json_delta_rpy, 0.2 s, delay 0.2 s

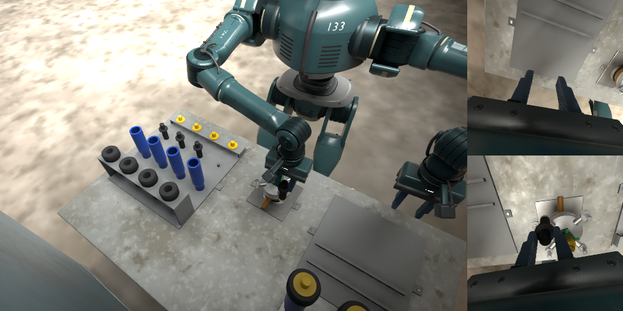R 439 77 880, -1 -1 -100, 0 -100 1, 28. L 417 366 950, 1 0 -100, -4 -100 0, 40. Base. Camera 868 186 1537, -54 -34 -77, -48 88 -5

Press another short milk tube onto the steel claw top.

{"right": {"position": {"x": 0.1, "y": 0.0, "z": 19.7}, "rotation": {"roll": -0.3, "pitch": 0.3, "yaw": 0.0}}}
